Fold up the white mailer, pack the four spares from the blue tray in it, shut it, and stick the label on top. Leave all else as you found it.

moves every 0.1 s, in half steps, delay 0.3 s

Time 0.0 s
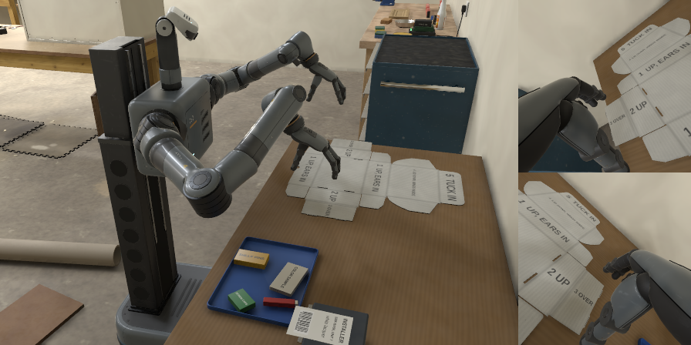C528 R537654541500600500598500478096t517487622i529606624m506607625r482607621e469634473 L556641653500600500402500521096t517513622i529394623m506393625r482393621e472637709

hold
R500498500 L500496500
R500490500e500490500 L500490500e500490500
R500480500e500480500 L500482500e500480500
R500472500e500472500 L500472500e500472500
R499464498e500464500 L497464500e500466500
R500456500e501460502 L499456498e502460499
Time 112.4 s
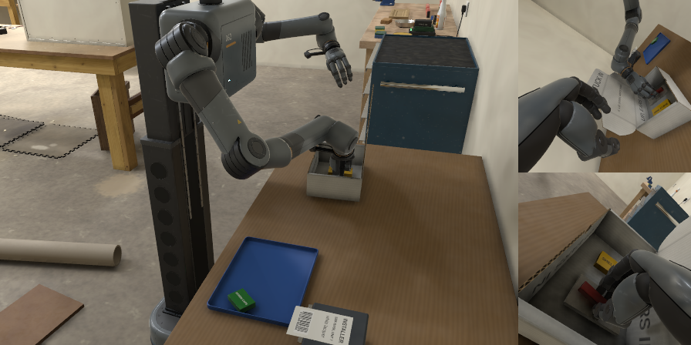C528 R559681573501600501524499597011t517528624i524557625m506554625r486543557e490619491 L569624652531585458506542590042t517483624i526425625m506424625r485424621e472590693

R500490500t500499500i500502500m500502500
R500454500t500498500i500502500m500502500
R499416496t500495500i501507500m500507500r500499501
R492404483t500491500i501513500m500516500r500499505
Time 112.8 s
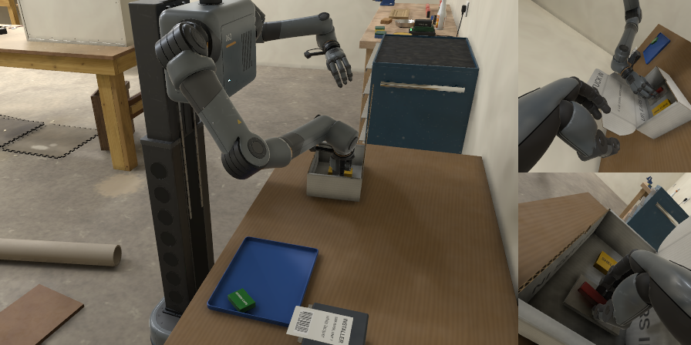C528 R559681573500600501524498597014t517526624i524558625m506555625r486543557e490619491 L569624652531585458506542590042t517483624i526425625m506424625r485424621e472590693

R480412465501502502500t500487500i502517500m500518500r500497507
R467442437501510502500t500485500i502518500m500520500r500498507
R457474414500516500500
R453490405500516500500t500496500r500500503
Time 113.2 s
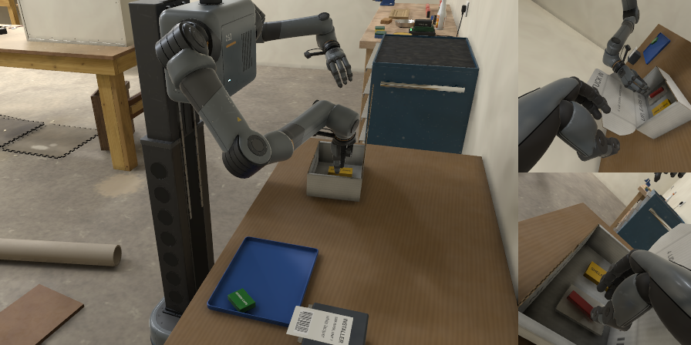C528 R558663571501600502525498597033t517519624i525569625m506567625r487542560e490615483 L569624652531585458506542590042t517483624i526425625m506424625r485424621e472590693

R451496404501514502500t500501500
R451496404500514503500
R451494407501516504500t500502500
R449490408507520510500
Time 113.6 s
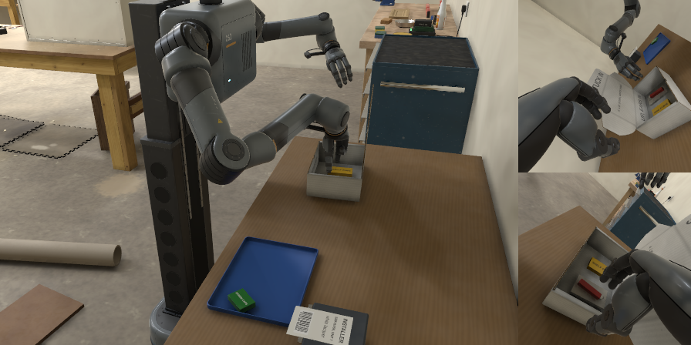C528 R549657552501600502535497594060t517507624i527583625m506583625r487540566e472611468 L569624652531585458507542590042t517483624i526425625m506424625r485424621e472590693

R448488406514524515500
R448486406517526519500
R448486406519528521500
R448486406519528521500
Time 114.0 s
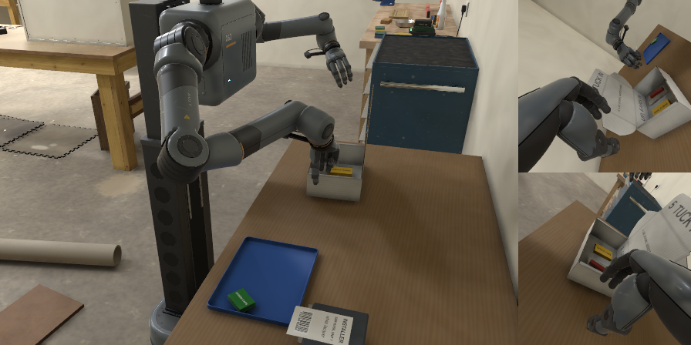C528 R538655531497600506548496588058t517509624i527583625m506583625r487540567e452601458 L569624652531585458506542590042t517483624i526425625m506424625r485424621e472590693

R448488406516528518500
R448492406510524503500
R448500406501518484500
R451506414495514474500e440412513
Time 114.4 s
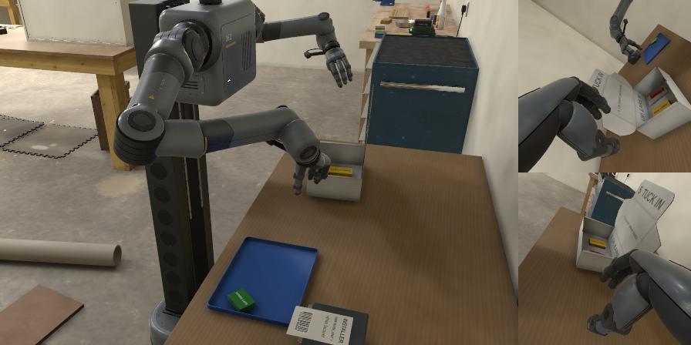C528 R527652513487597520564493576058t517509624i527584625m506584625r487540567e439588454 L569624652531585458507542590042t517483624i526425625m506424625r485424621e472590693

R459510423492512470500e448436517
R460514425492510470500
R454518417491510469500
R445520409487512477500
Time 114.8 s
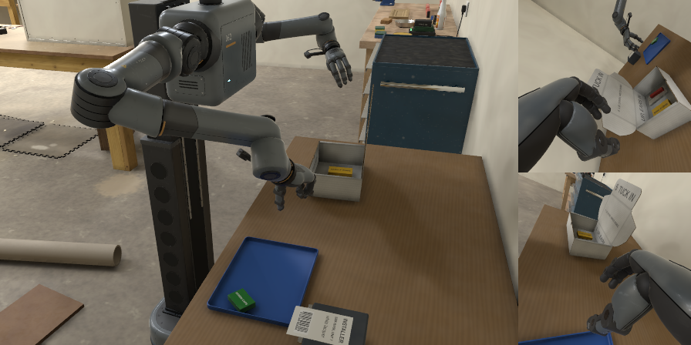C528 R516652491502597523574483565058t517509624i527584625m506584625r487540567e420566456 L569624652531585458506542590042t517483624i526425625m506424625r485424621e472590693

R441520409486510498500e453502531
R440522415487508515500e486476508
R442524418489508521500e496474501
R442524418489508521500e502480499
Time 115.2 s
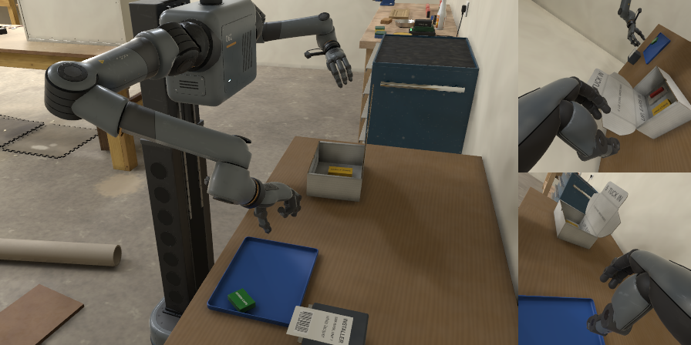C528 R508655474522596516575473561058t517509624i527584625m506584625r487540567e406571464 L569624652531585458506542590042t517483624i526425625m506424625r485424621e472590693

R441524419489508521500e505478494
R448538429491506517500
R466564453493504510500
R483568475496500505500
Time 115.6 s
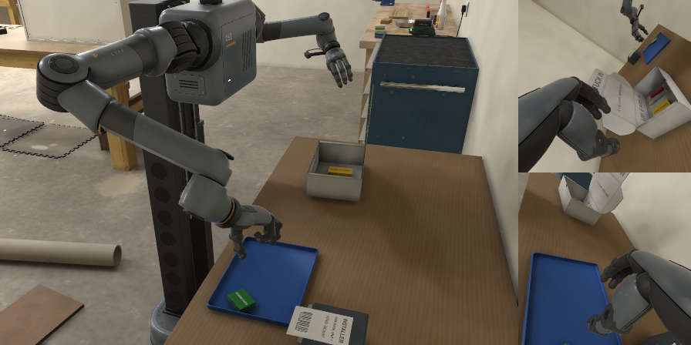C528 R493660453509600505582490557058t517509624i527584625m506584625r487540567e404565465 L569624652531585458506542590042t517483624i526425625m506424625r485424621e472590693

R494538492
hold
hold
hold
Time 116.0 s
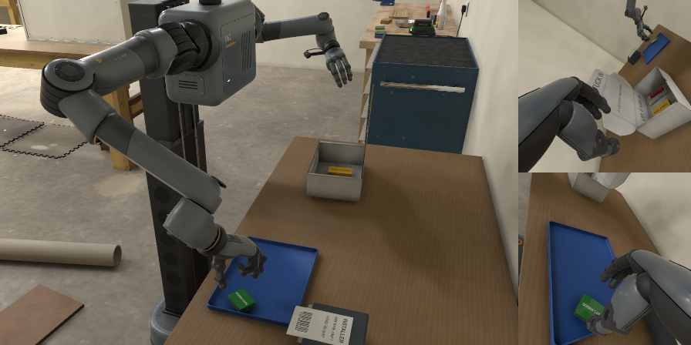C528 R486671444502600501583498555058t517509624i527584625m506584625r487540567e407570463 L569624652531585458506542590042t517483624i526425625m506424625r485424621e472590693

hold
R502500499
hold
R502500499
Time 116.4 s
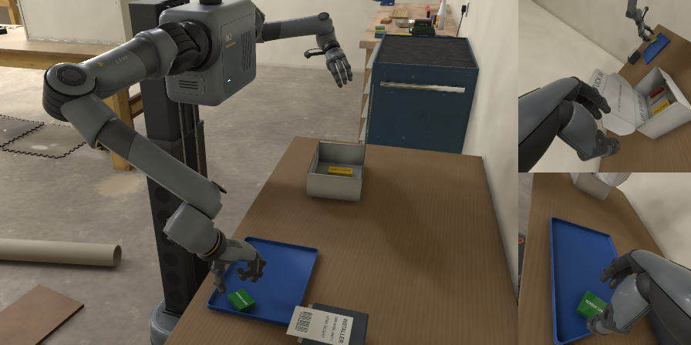C528 R485672444502600501583498556058t517509624i527584625m506584625r487540567e407571463 L569624652531585458506542590042t517483624i526425625m506424625r485424621e472590693

hold
R500498500
hold
R500502500
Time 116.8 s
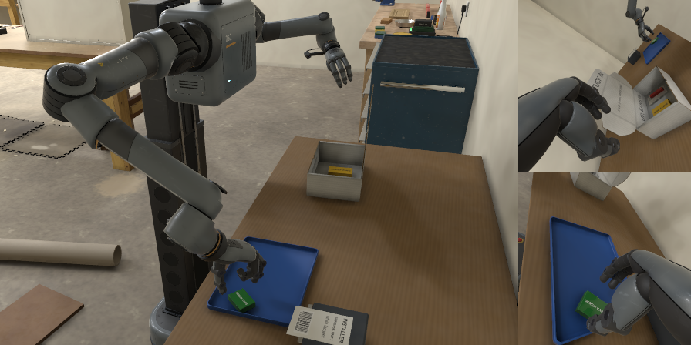C528 R486673443502600501583498556058t517509624i527584625m506584625r487540567e407571463 L569624652531585458506542590042t517483624i526425625m506424625r485424621e472590693

R500522503
R499544506e510532497
R500548503e509532498
R500540500e508534501
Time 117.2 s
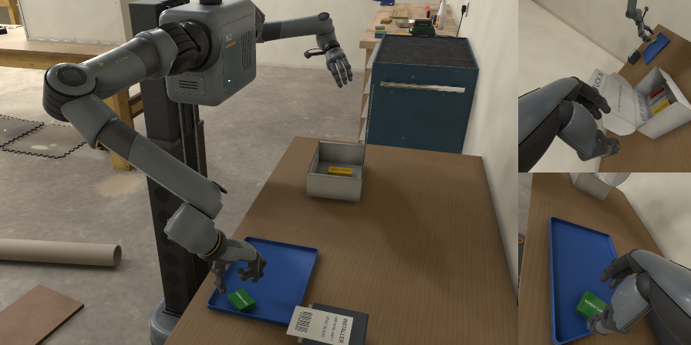C528 R486673443501600501583498556058t517509624i527584625m506584625r487540567e407571463 L569624652531585458506542590042t517483624i526425625m506424625r485424621e472590693

R500528500e504522502
R500516503
R498508501
R497508500502498499500
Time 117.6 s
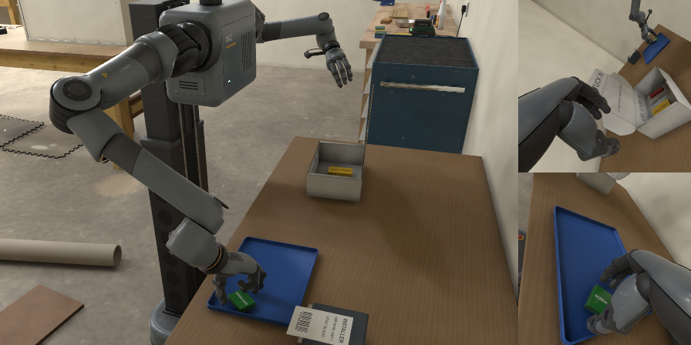C528 R486683444502600501583498556058t517509624i527584625m506584625r487540567e409579463 L569624652531585458506542590042t517483624i526425625m506424625r485424621e472590693

R499508498t501501500
hold
R497508500t500502500i500498500m500497500
R494508499t500505500i500495500m500494500
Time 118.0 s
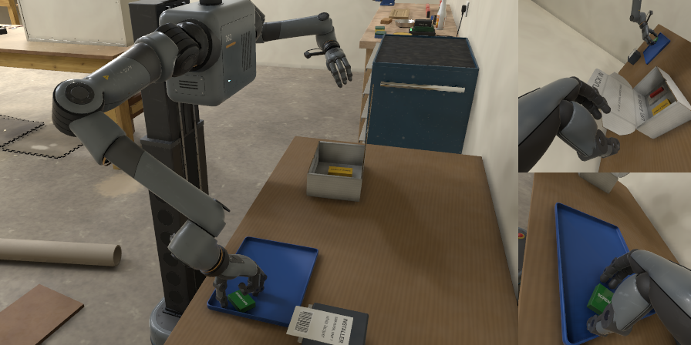C528 R486683444501600501583499556058t516509624i527584625m506584625r487540567e410579463 L569624653531585458506543590042t517483624i526425625m506424625r485424621e472590693

R492508496t500505500
Rt500505500i500495500m500494499
Rt500505500i500495500m500494499
Rt500505500i500495500m500495500
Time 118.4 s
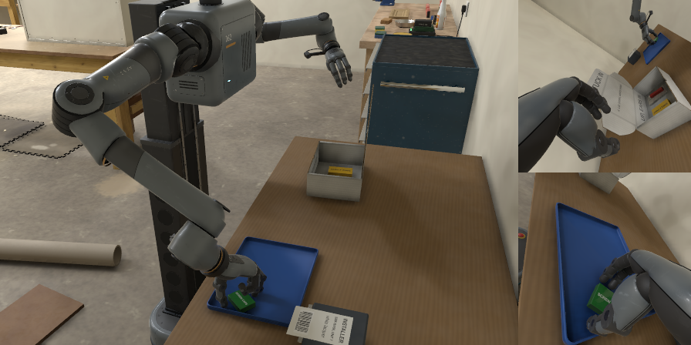C528 R486683444501600500583499556055t517510623i527581625m506581625r487540567e410579463 L569624652531585458506542590042t517483624i526425625m506424625r485424621e472590693

Ri500495500m500495500
Rt500505500i500495500m500495500
Rt500506500i500495500m500495500
R500506500i500495500m500501500
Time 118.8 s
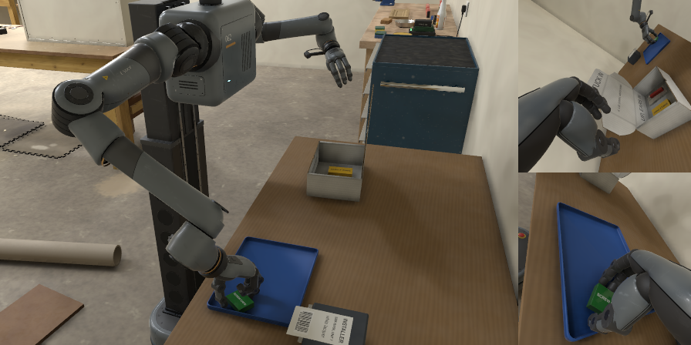C528 R485683443501600501583499556044t517513623i526574625m506573625r487540567e410579463 L569624652531585458506542590042t517483624i526425625m506424625r485424621e472590693

R500504500i500495500m500501500
R500502500t501507500i500495500
Rt501503500i500499500m500498500
Rt501508499i500497499m500496499r500500499
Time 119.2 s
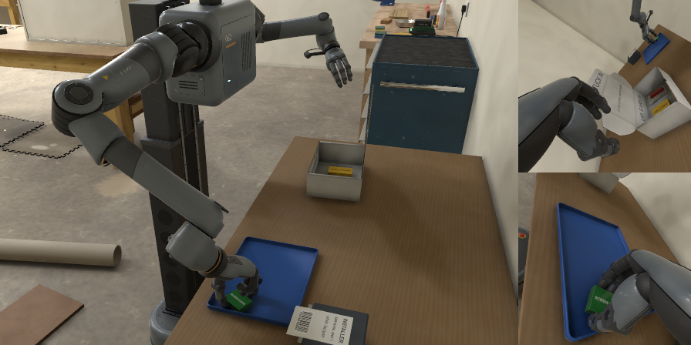C528 R485683443501600501583499556040t516513623i526569625m506571625r487540567e409579463 L569624652531585458507542590042t517483624i526425625m506424625r485424621e472590693

Rt501513498i500495498m500494498r500500497
Rt501515498i500494498m500494498
Rt501515498i499493498m500493498r500500497
Rr500500497
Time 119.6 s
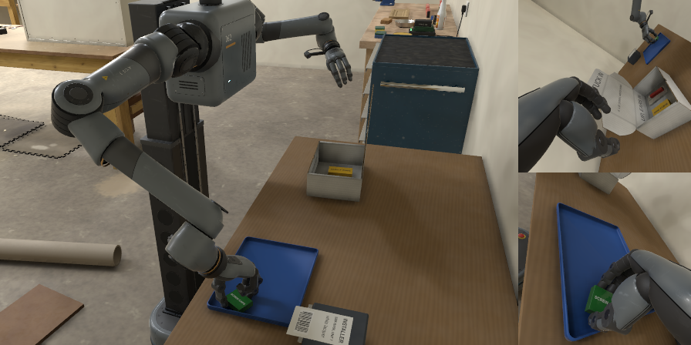C528 R485683443501600501583498556037t517515623i525567625m506570625r487540566e409579463 L569624652531585458506542590042t517483624i526425625m506424625r485424621e472590693

Rr500500497
R500500500r500500497
R500492500
R498478501r500501497
